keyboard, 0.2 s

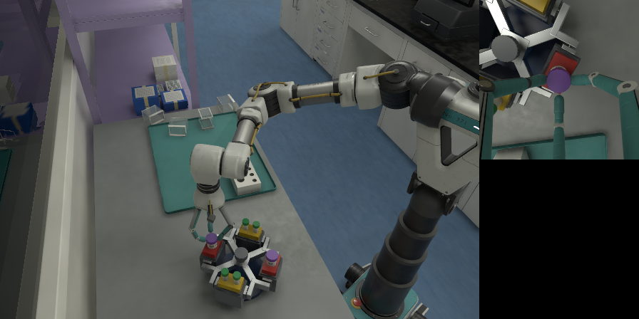R -77 892 667, -1 100 -1, -93 0 37, 31, tips 0 -25 199, 20 12 199, -15 9 197. Base. Camera 1054, 1 66 75, 100 -1 0

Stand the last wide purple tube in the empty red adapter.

> d1 w1 x15
